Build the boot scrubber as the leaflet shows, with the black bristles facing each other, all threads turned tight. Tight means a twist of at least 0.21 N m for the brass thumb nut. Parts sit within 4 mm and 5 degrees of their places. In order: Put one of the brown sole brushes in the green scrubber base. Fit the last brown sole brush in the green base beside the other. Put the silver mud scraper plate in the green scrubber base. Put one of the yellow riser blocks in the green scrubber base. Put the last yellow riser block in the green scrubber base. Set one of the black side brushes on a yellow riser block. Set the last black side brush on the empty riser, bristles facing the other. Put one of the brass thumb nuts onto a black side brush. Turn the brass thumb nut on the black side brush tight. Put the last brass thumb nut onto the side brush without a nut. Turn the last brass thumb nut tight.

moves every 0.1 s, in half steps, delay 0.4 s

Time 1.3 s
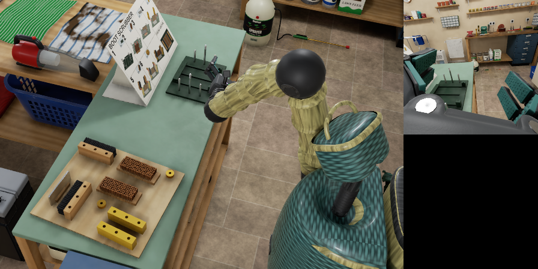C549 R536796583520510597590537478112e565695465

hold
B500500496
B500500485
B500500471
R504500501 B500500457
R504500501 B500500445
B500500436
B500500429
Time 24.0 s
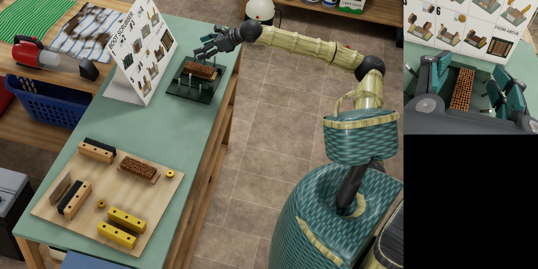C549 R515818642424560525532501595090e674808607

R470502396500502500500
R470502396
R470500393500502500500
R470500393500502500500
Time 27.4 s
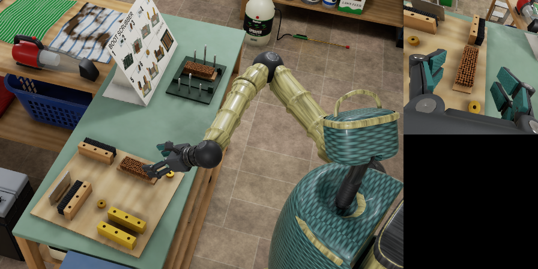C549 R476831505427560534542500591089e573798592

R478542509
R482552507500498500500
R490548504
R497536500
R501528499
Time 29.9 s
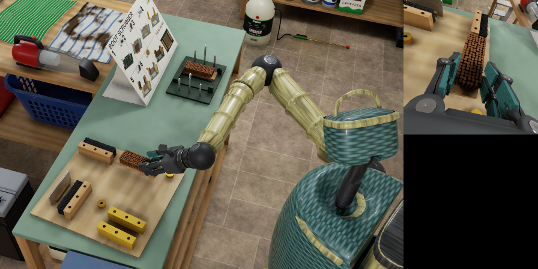C549 R471834507428561533542500591045e573800592

R501498499
hold
hold
R509496517
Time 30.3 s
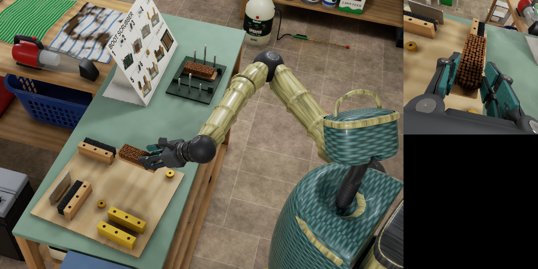C549 R471829507428561533542500591045e573796591

R518492539
R531486566499498501500e576506540
R541482584e600508549
R547480593500498500500e613510551
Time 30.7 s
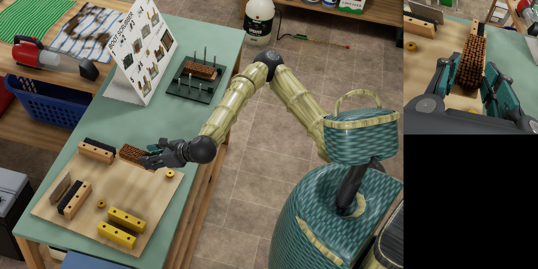C549 R472829508428560534542500591045e575796592

R548478597500498500500
R547480595500498500500
R545478597500498500500
R547480595501498499500e619510526
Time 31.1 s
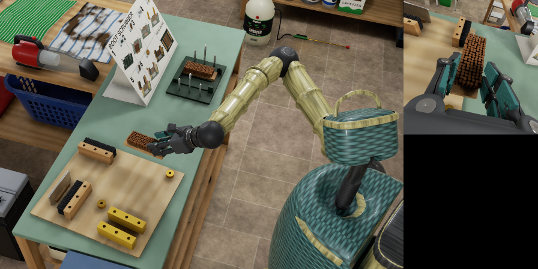C549 R480825525427560532540500591045e595798602

R547480595503498500500e613514518
R547480598501498501500e616512512
R547480598500498500500e613510507
R547484595500498500500e608512501
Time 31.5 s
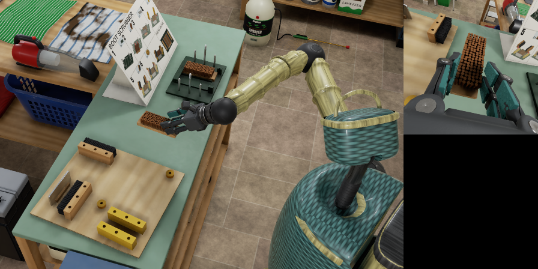C549 R489822543426560531539501592045e614798608

R545486597500498500500e607514498
R545488597e600514494
R548490597500498500500e592514489
R548492597
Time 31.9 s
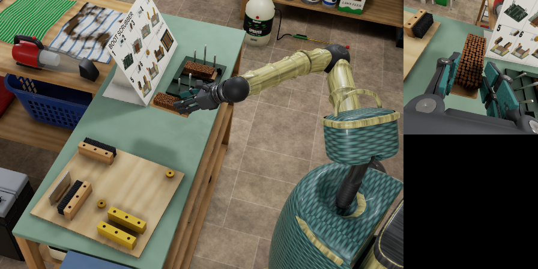C549 R500817567426560529537500593045e645801611

R547492598501498501500
R547496595501498501500
R548498597500498500500
R547498598500498500500e562514482
